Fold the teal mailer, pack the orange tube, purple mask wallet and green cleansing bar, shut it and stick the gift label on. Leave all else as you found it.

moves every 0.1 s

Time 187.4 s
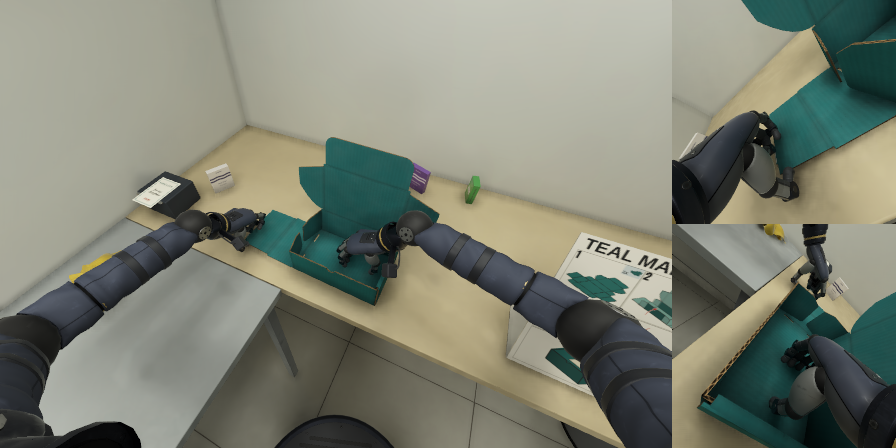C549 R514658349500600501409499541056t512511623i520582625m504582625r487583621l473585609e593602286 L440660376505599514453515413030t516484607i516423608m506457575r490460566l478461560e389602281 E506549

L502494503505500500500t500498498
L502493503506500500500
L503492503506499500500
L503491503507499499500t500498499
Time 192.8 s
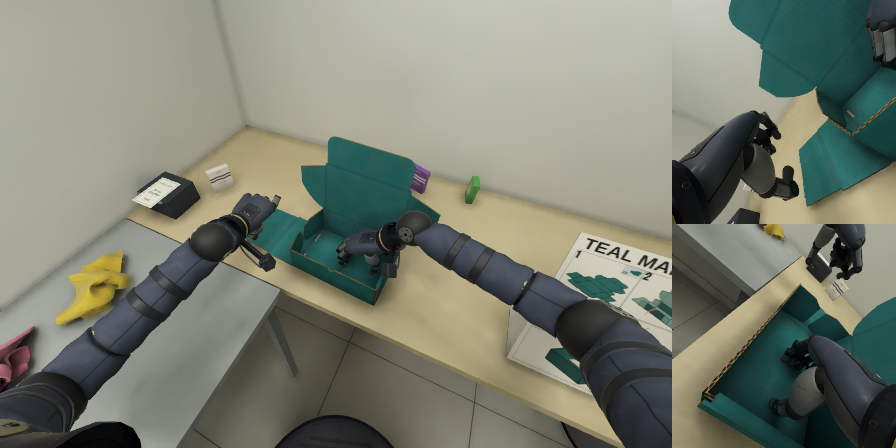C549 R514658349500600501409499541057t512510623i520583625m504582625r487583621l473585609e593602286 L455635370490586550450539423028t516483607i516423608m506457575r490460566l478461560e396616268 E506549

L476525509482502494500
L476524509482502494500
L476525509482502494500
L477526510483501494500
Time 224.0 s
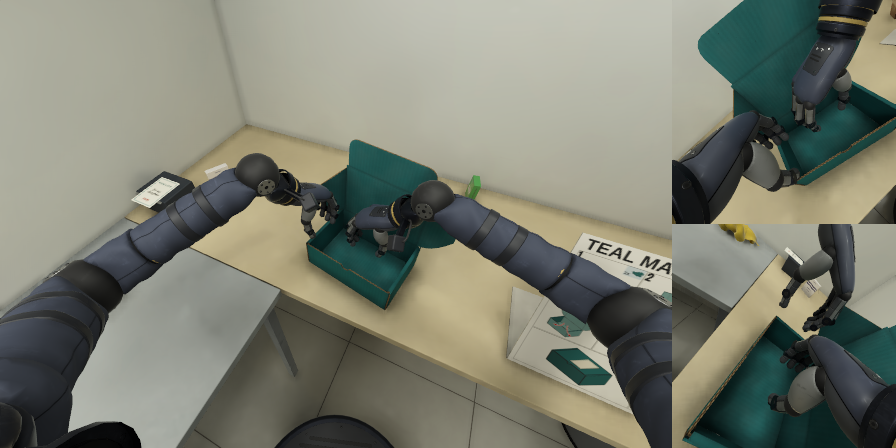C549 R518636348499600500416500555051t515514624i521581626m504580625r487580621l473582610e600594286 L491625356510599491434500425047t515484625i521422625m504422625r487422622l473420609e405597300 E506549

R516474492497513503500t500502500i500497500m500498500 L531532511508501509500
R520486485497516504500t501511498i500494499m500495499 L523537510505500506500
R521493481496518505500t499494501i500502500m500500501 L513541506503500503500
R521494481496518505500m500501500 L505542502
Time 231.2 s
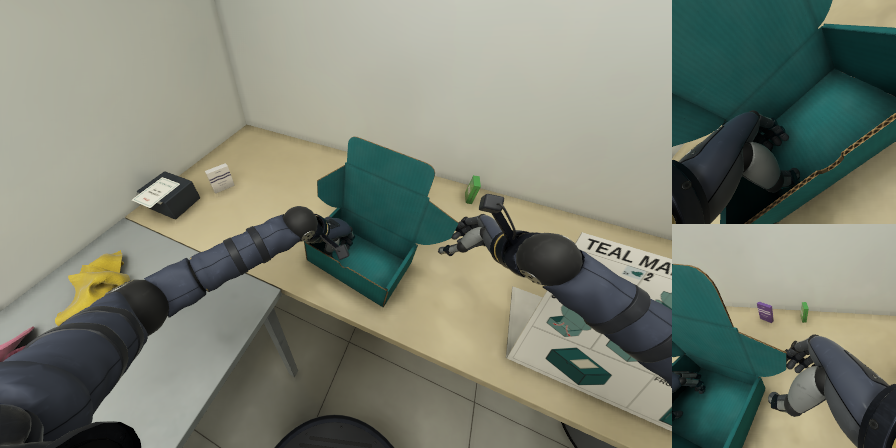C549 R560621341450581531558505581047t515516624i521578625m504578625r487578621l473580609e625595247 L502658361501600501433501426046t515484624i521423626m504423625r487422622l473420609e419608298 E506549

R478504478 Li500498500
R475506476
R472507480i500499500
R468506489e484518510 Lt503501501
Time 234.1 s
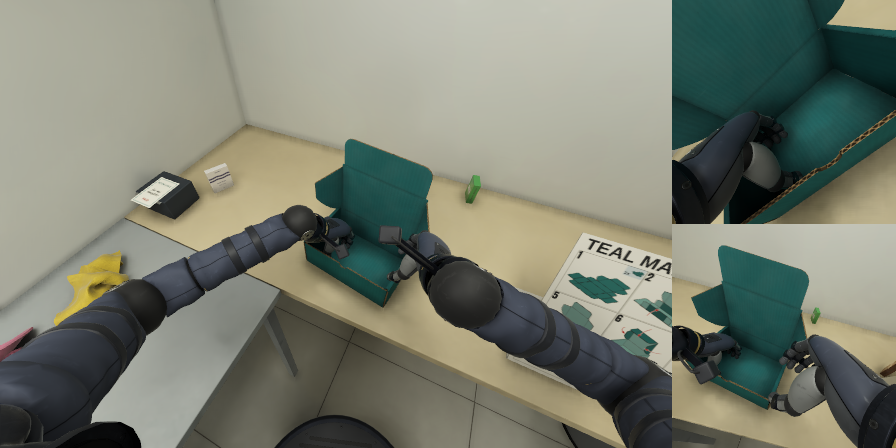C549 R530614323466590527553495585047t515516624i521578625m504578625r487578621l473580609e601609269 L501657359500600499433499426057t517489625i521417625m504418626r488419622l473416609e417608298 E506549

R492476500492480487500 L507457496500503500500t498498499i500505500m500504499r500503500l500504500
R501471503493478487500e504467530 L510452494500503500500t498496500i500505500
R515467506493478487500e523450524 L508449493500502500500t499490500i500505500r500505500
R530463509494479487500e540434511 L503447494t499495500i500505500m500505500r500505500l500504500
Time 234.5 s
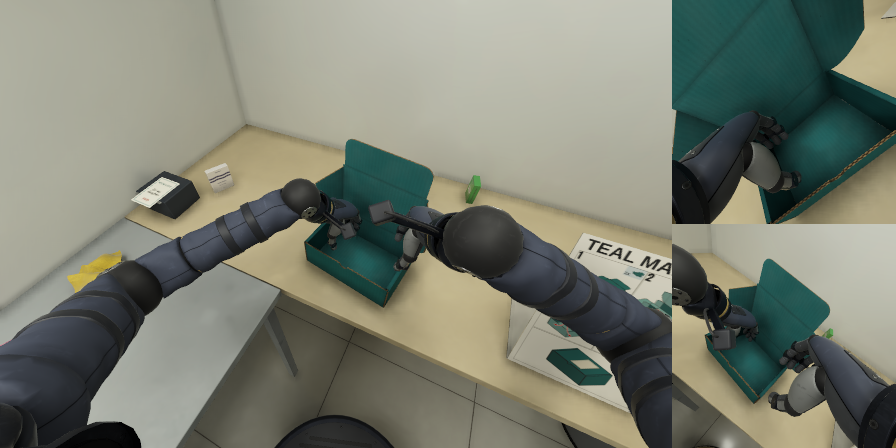C549 R530602323481598506520498598047t515516624i521578625m504578625r487578621l473580609e604594282 L505635357500600500430500428051t516487625i521421625m504421625r488421622l473420609e417601303 E506549

R541462509496482489500e544441493 L491447495500497499500t499496499i500505500m500505500
R547466508497485492500e539460479 L478449494500493498500i500501500m500501500
R550471506499488494500 L468450494500490499500t501489498i500505499m500502499
R553475505501491495500 L464452494500490499500t500498500i500501500m500501500
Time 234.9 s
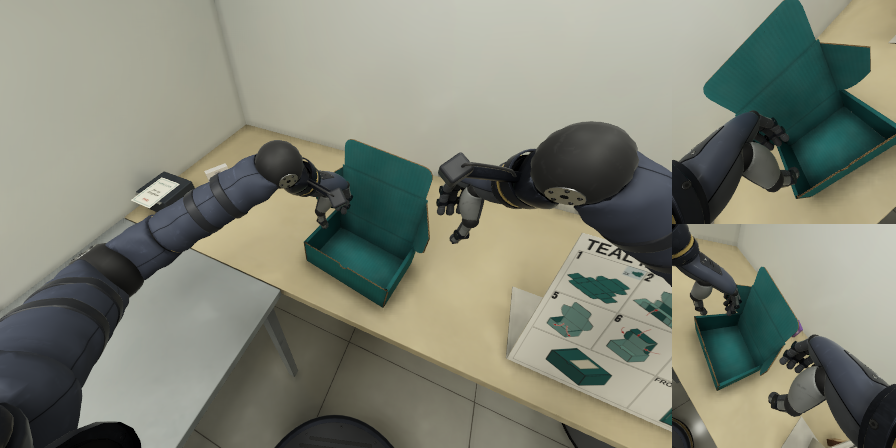C549 R547589326493600499499501600047t515516624i521578625m504578625r487578621l473580609e620575275 L498616355502600500436501424043t515483624i521424625m504424625r488425622l473423609e411593306 E506549

R556480504502494496500 L463454494500490499500t501491499i500506499m500503500
R557486501503496497500 L462455492500491499500t499503501i500499501m500501501
R550492498504498498500 L461456491500492500500i500499500
R538496496504499498500 L459457491500492500500
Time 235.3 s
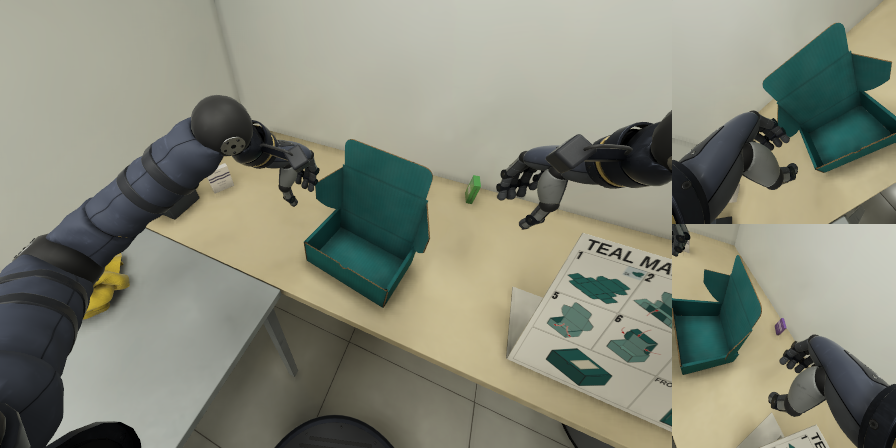C549 R574581327499600503490497599047t515516624i521578625m504578625r487578621l473580609e632568255 L480593352503600502448503414037t515478624i521427625m504426625r488425622l473423609e400585304 E506549

R523499497 L458458491500492500500t500502500i500499500
R509500499 L458459491500492500500
L458459490500493500500
L458459490500493500500
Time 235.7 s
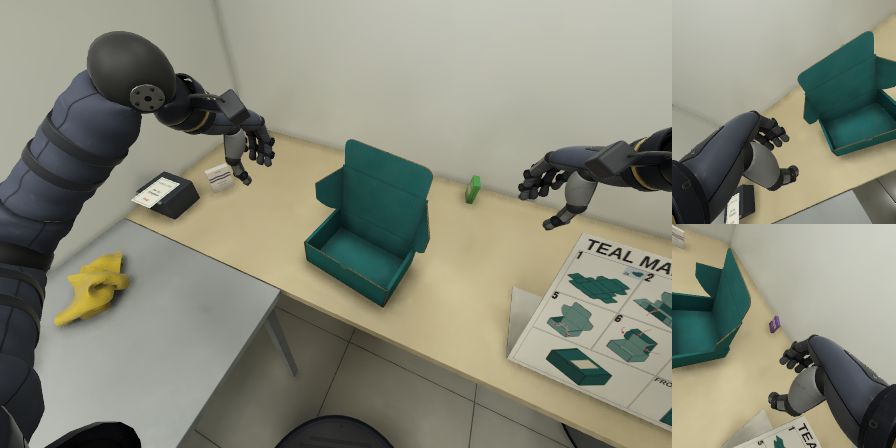C549 R580580327500600505490495599047t515516624i521578625m504578625r487578621l473580609e635566248 L462575347503600503459504409039t515480624i521426625m504426626r488425622l473423609e390575300 E506549

L458460489501494501500e478474486
L459461489501494501500e473468480
L465466490501495501500e479470482
Re500503500 L474474493500497501500
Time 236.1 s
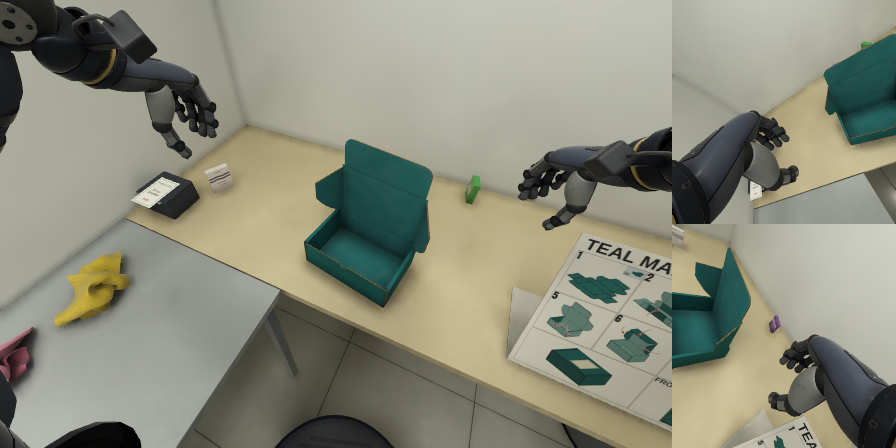C549 R580580327500600505490495599047t515516624i521578625m504578625r487578621l473580609e635566248 L445559343502600505467505406039t515480624i521426625m504426626r488425622l473423609e380563293 E506549

L485485497500498500500
L494494500
R500500501
hold
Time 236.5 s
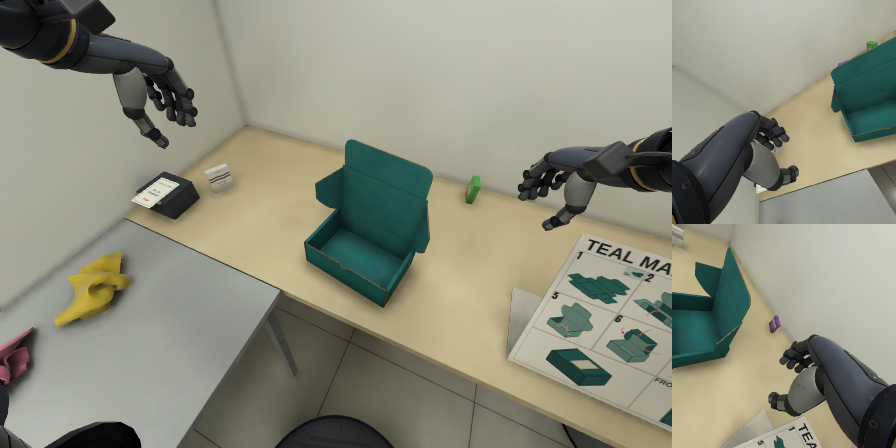C549 R580580326500600505490496599047t515516624i521578625m504578625r487578621l473580609e634567248 L441554342502600505469505405039t515480624i521426625m504426626r488425622l473423609e378561291 E506549

hold
hold
hold
R500500499 L500499498
L500498497
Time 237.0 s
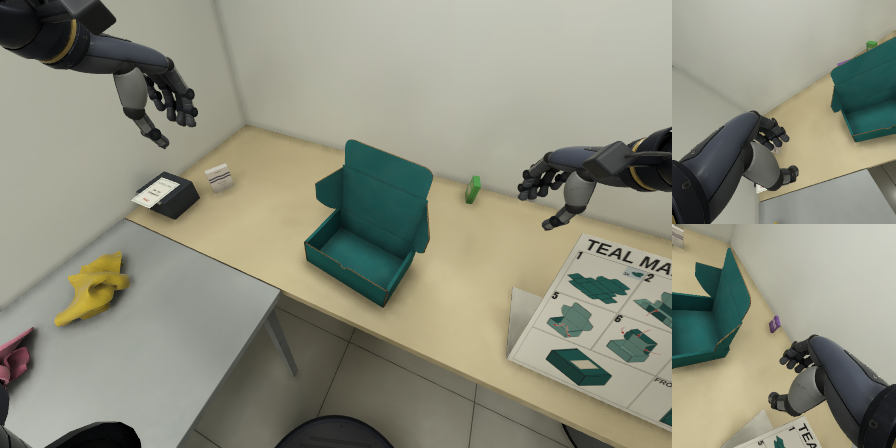C549 R580580326500600505490496599047t515516624i521578625m504578625r487578621l473580609e634567248 L441554342502600505469505405039t515480624i521426625m504426626r488425622l473423609e378561291 E506549

hold
hold
hold
hold
B501500497
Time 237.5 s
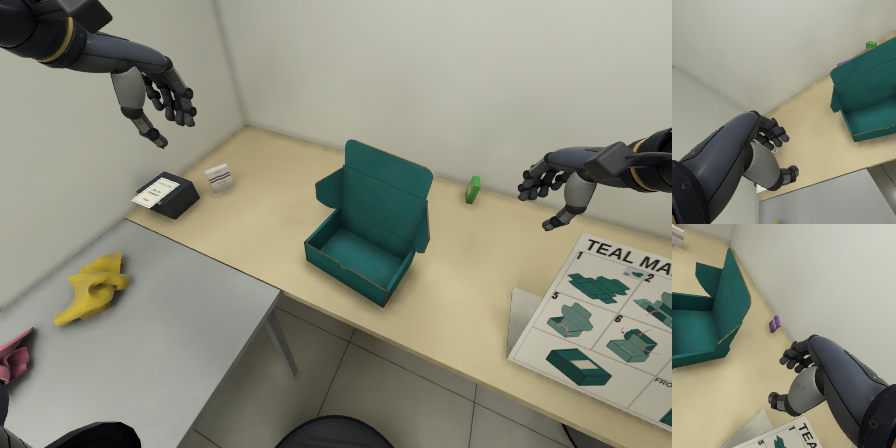C549 R580580326500600505490495599047t515516624i521578625m504578625r487578621l473580609e635567248 L441554342502600505469505405039t515480624i521426625m504426626r488425622l473423609e378561291 E506549

B502500489
B505500477
B507500466
R502501500 L502500501 B509500456
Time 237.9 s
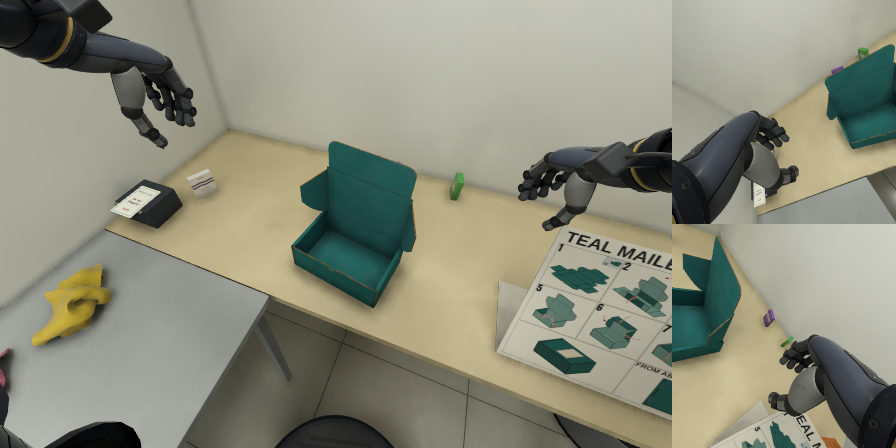C549 R580580326500600505490495599047t515516624i521578625m504578625r487578621l473580609e634567250 L441554342502600505469505405039t515480624i521426625m504426626r488425622l473423609e377561289 E506549

L503500501 B511499448
L502500500 B513499440
B515499433
B516499428
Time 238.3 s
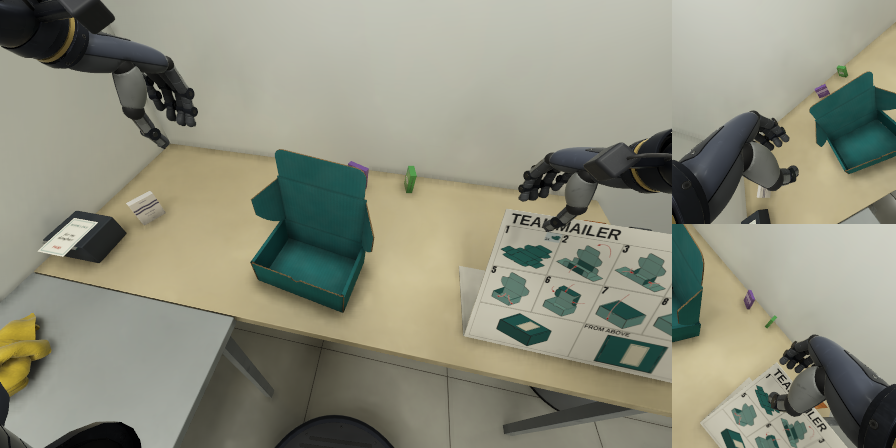C549 R580580326500600505490495599047t515516624i521578625m504578625r487578621l473580609e634567251 L441554342502600505469505405039t515480624i521426625m504426626r488425622l473423609e377561287 E506549

R501500500 B517499423
R501500500500501500500 B517499419
R501500499 B518498417
B518498417
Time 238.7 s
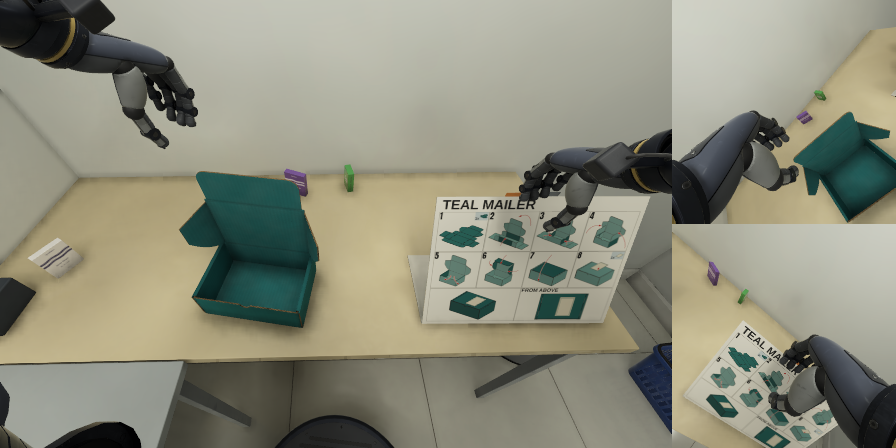C549 R580580326500600505491495599047t515516624i521578625m504578625r487578621l473580609e634567251 L441554342502600505469505405039t515480624i521426625m504426626r488425622l473423609e376561286 E506549

L501499500 B518498419
B517498423
B516499427
B514499433
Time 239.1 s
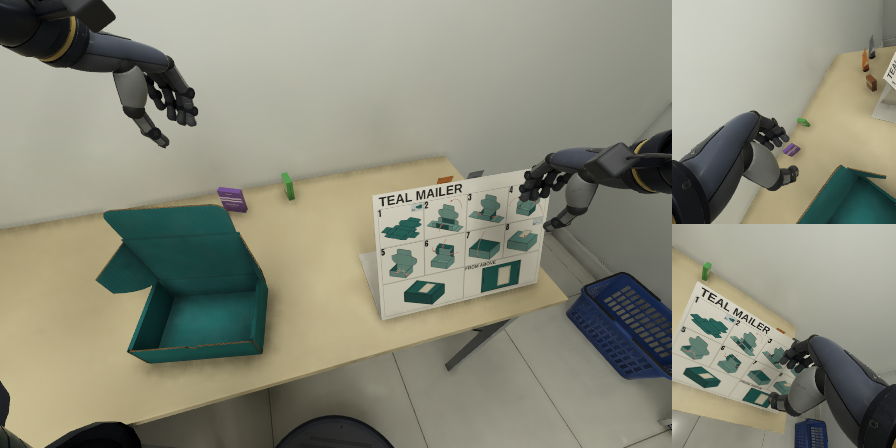C549 R580580326500600505491496599047t515516624i521578625m504578625r487578621l473580609e635566247 L441554342502600505469505405039t515480624i521426625m504426626r488425622l473423609e379561291 E506549

B513499439
B512499447
L499500499 B510499456
R499500501 B508499466
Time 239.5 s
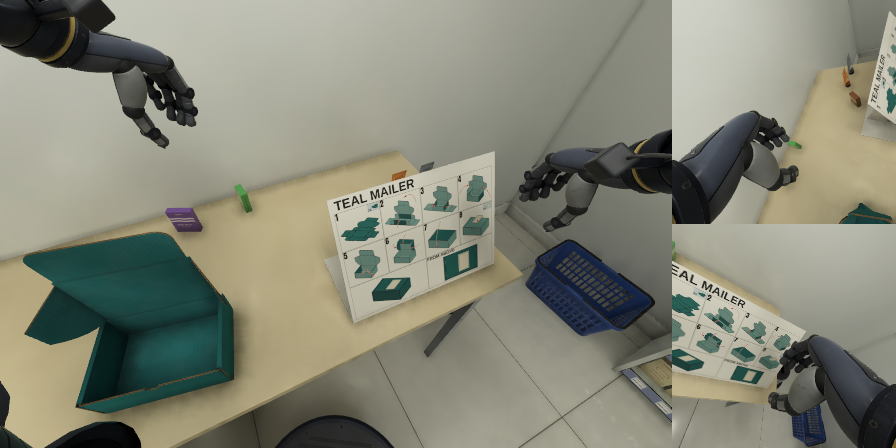C549 R580580326500600505491495599047t515516624i521578625m504578625r487578621l473580609e634566249 L441554342502600505469505405039t515480624i521426625m504426626r488425622l473423609e377561289 E506549

B505499476
L498500498 B503499487
R498499499500499500500 B501499494
B501499489
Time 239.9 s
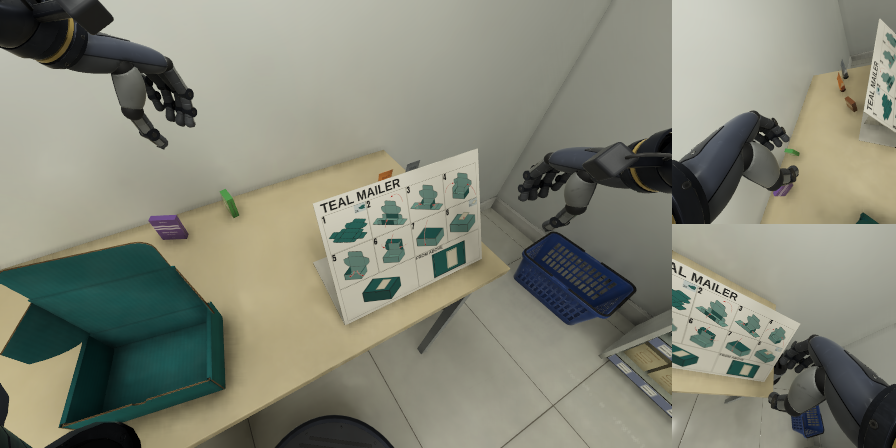C549 R580580326500600504490496599047t515516624i521578625m504578625r487578621l473580609e635567248 L441554341502600505469505405039t515480624i521426625m504426626r488425622l473423609e378561291 E506549

B502499474
B504499457
R503501500 B505499445
L504499501 B506499437
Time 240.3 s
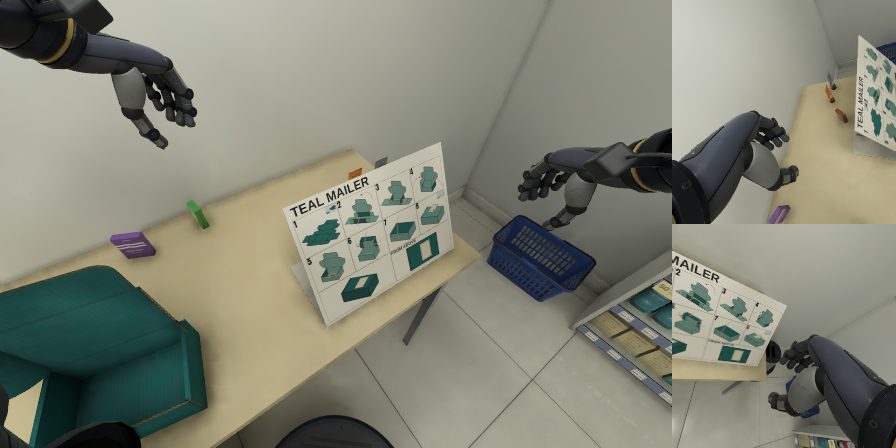C549 R580580326500600504490496599047t515516624i521578625m504578625r487578621l473580609e634567251 L441554341502600505469505405039t515480624i521426625m504426626r488425622l473423609e376561287 E506549

R502500499 B506499432
B506499430
B506499431
L500500500 B506499437
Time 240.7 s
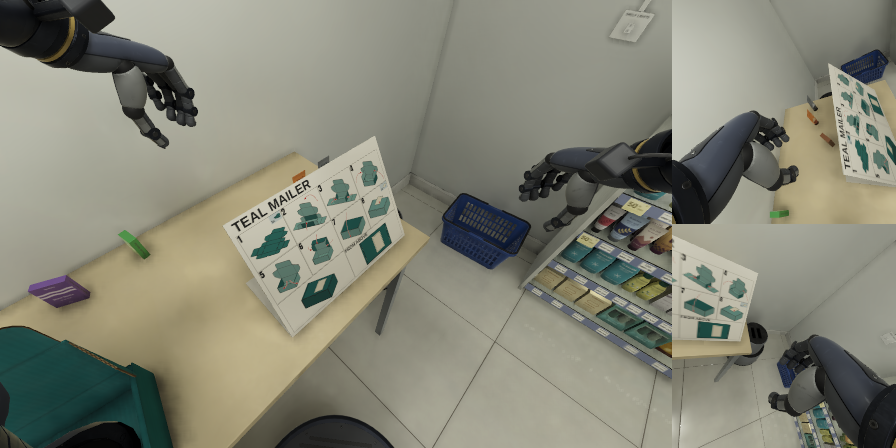C549 R580580326500600505490495599047t515516624i521578625m504578625r487578621l473580609e634566251 L441554342502600505469505405039t515480624i521426625m504426626r488425622l473423609e377561288 E506549

B505499446
R499500500 B504499459
L498500499 B502499473
R498499500 L497500498 B501499488
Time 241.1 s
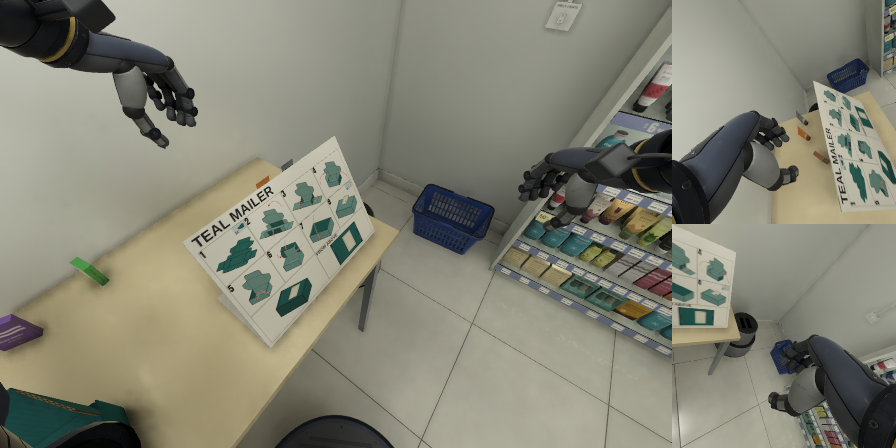C549 R580580326500600504490496599047t515516624i521578625m504578625r487578621l473580609e634566248 L441554342502600505469505405039t515480624i521426625m504426626r488425622l473423609e378561291 E506549

R497499500 L497500498
hold
hold
hold
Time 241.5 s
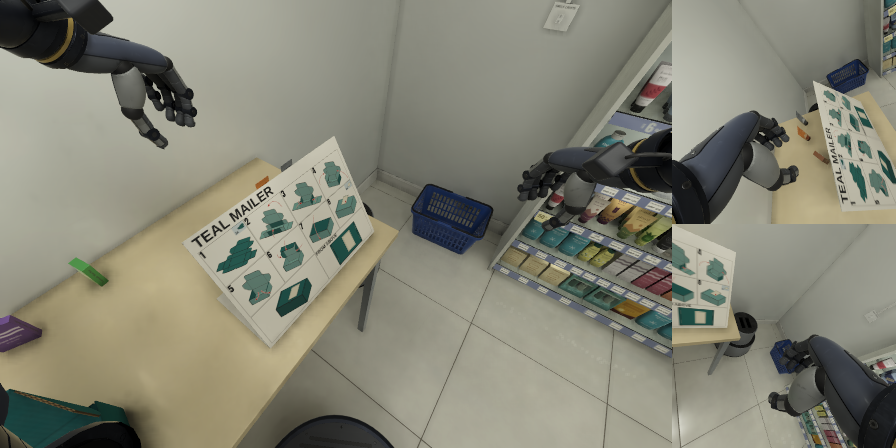C549 R580580326500600504490496599047t515516624i521578625m504578625r487578621l473580609e635567248 L441554341502600505469505405039t515480624i521426625m504426626r488425622l473423609e378561291 E506549

R501500500
hold
hold
L500501503498497497500e498497498 B500500500
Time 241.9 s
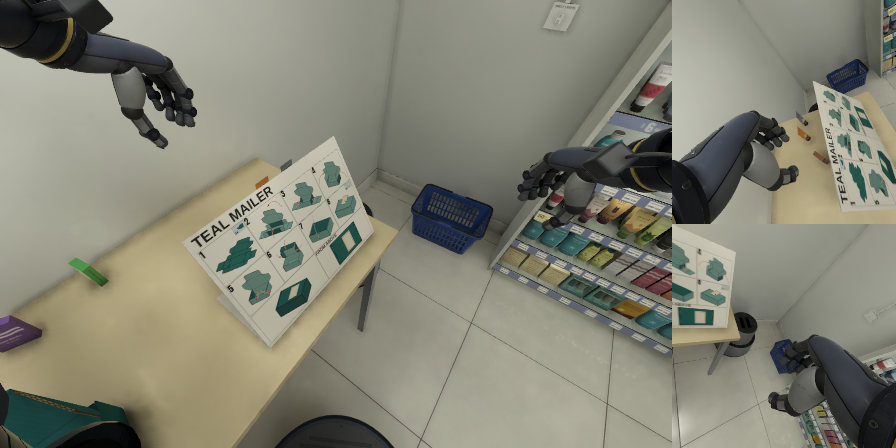C549 R580580326500600505490496599047t515516624i521578625m504578625r487578621l473580609e635567248 L441554342502600504469505405039t515480624i521426625m504426626r488425622l473423609e378561291 E506549

L502502506495493493500e497494497
L503504511492489490500e501498502
L504505514489485487500e506502507
L505508517487482486500e508504510
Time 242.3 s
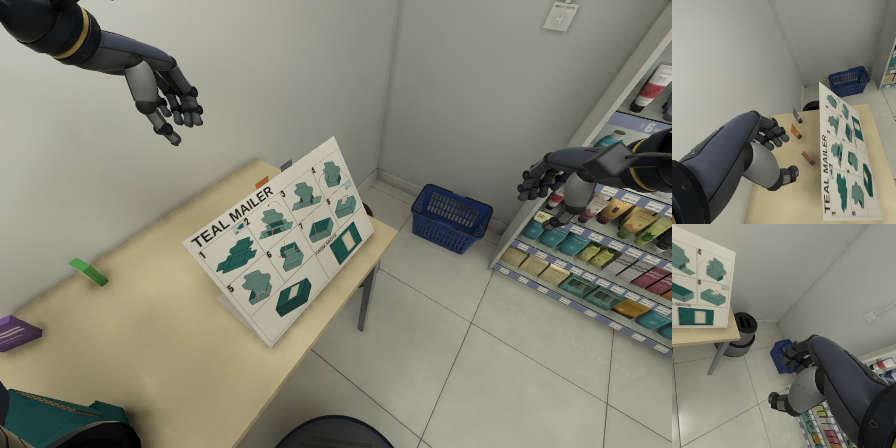C549 R580581326500600505490495599047t515516624i521578625m504578625r487578621l473580609e635567248 L443556346519598493488495401039t515480624i521426625m504426626r488425622l473423609e379561292 E506549

L505509518486481487500
L506511519486481489500
L507513521486480490500e510496511
L507518523485479493500e510496511
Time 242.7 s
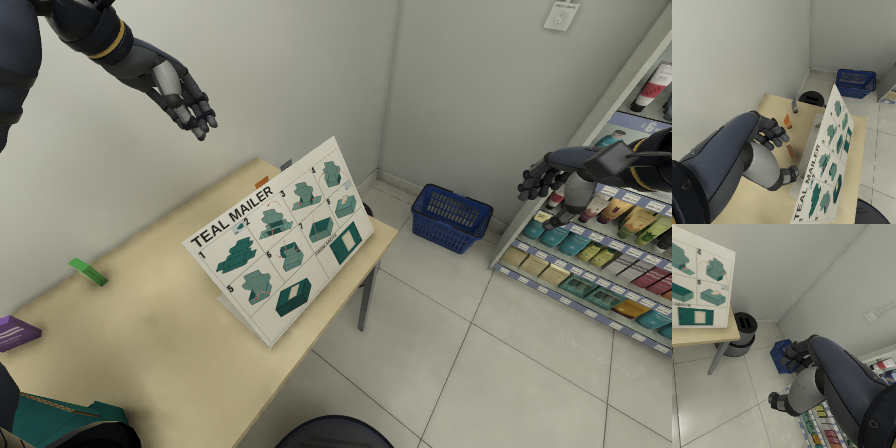C549 R580580326500600504490496599047t515516624i521578625m504578625r487578621l473580609e634567248 L446560353537591482511476403039t515480624i521426625m504426626r488425622l473423609e383561297 E506549

L506521525486478496500e515500515
L507529530488477499500e519504518
L507536535490477503500e518497517
L505541537494479507500e518497516
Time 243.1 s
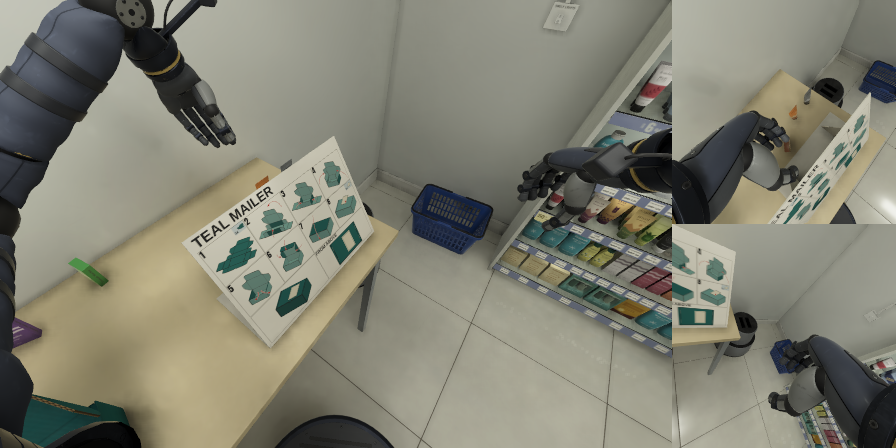C549 R580580326500600504490496599047t515516624i521578625m504578625r487578621l473580609e635567248 L449572366546586479541458419039t515480624i521426625m504426626r488425622l473423609e390561304 E506549

L502542537498481510500e522504517
L501545536502483512500e524511516
L499546535504485513500e523511514
L498547534507487514500e522512512
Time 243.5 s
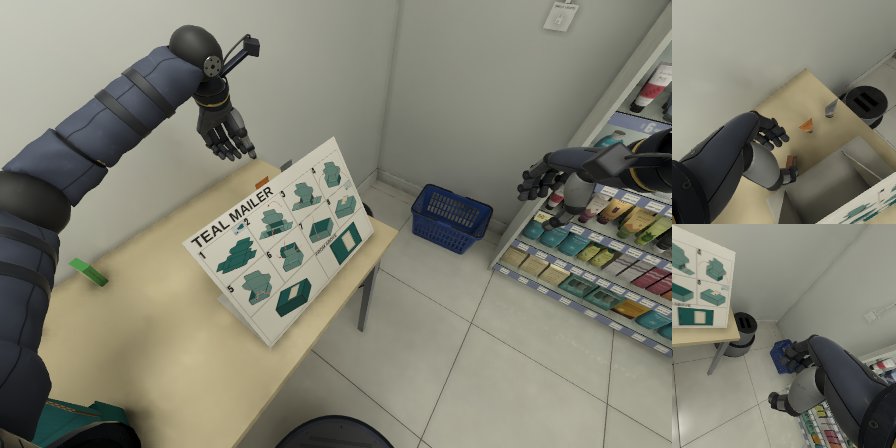C549 R580580326500600505490495599047t515516624i521578625m504578625r487578621l473580609e635567248 L449592382535593489566467433039t515480624i521426625m504426626r488425622l473423609e400564311 E506549

L497547534509489515500e523514511
L496547533509491515500e525516510
L496544531510492514500e526518509
L497535525509494511500e522516506
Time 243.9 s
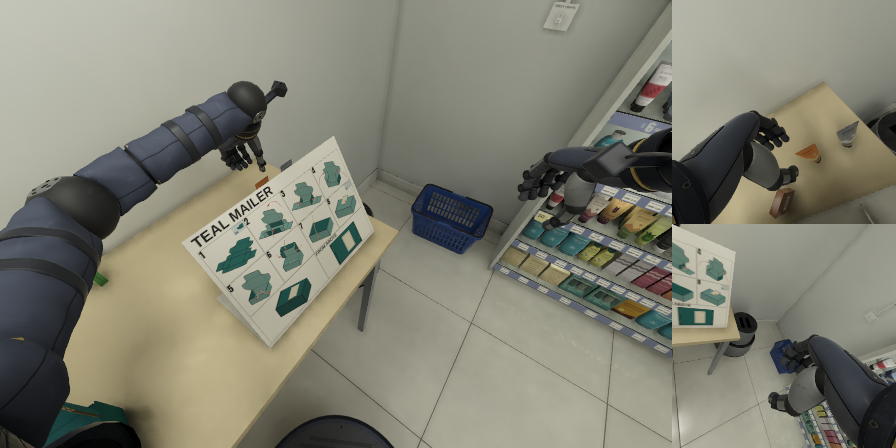C549 R580580326500600504490496599047t515516624i521578625m504578625r487578621l473580609e634567248 L447614398513599507581493442039t515480624i521426625m504426626r488425622l473423609e411570315 E506549

L498525517506497507500
L498512508503499504500
L499504502
hold
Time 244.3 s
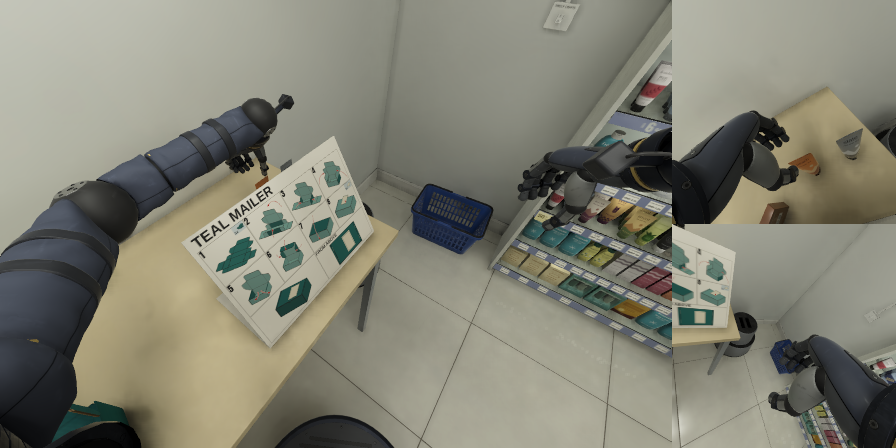C549 R580580326500600505490495599047t515516624i521578625m504578625r487578621l473580609e635567248 L446618402508599511582500443039t515480624i521426625m504426626r488425622l473423609e416573316 E506549

hold
L500508500
L500518500501501500500
L500527500501503500500
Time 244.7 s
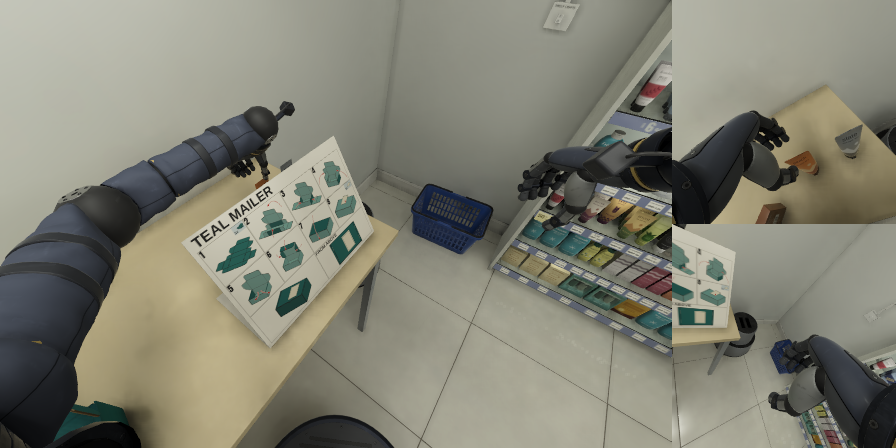C549 R580580326500600505490496599047t515516624i521578625m504578625r487578621l473580609e634567248 L446622402508599511582500443039t515480624i521426625m504426626r488425622l473423609e416575316 E506549

L500531500500504500500
L500529501500503500500
L501525501t500496500i500504500m500504500r500504500l499503500
L501521501i500502500m500502500l499505500
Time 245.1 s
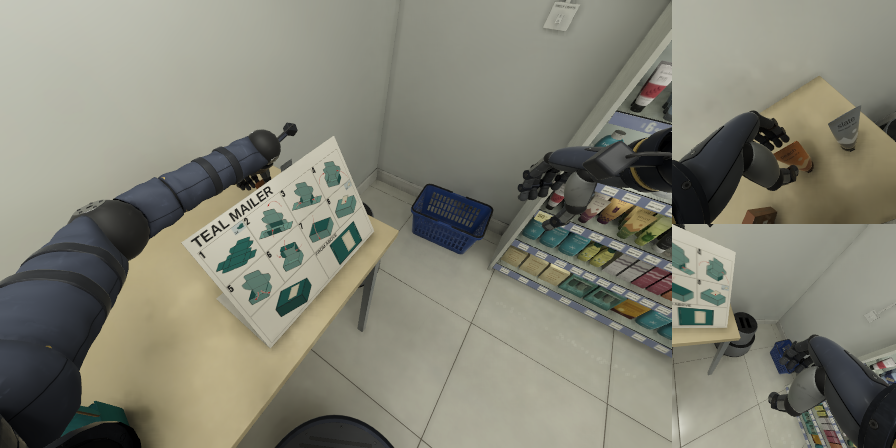C549 R580580326500600504490496599047t515516624i521578625m504578625r487578621l473580609e635567248 L446636402508599511580500440036t515479624i521428625m504428626r488427622l473424609e417580314 E506549

L501517501t500498500i500503500m500503500l500502500
L500510501t500498500i500502500l500502500
L500503500t500494499i500504499m500503499
Lt500499500i500501500m500501500
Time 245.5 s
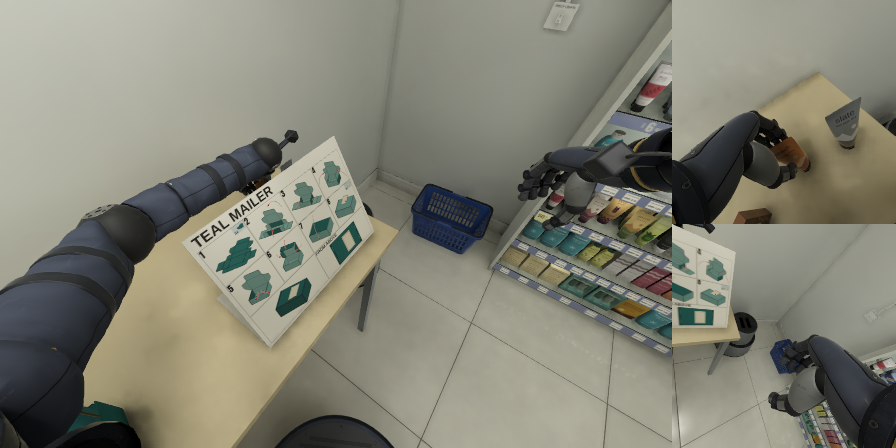C549 R580580326500600504490496599047t515516624i521578625m504578625r487578621l473580609e635567248 L447639403508599511580500440028t515474624i521431625m504430625r488429622l472427609e418582314 E506549

Lt500495499i500503499m500502499r500506500l500507500
Lt500498500i500503500m500504500r500505500l500505500
Li500504500m500505500r500505500l500505500
Lt500499501r500505500l500506500
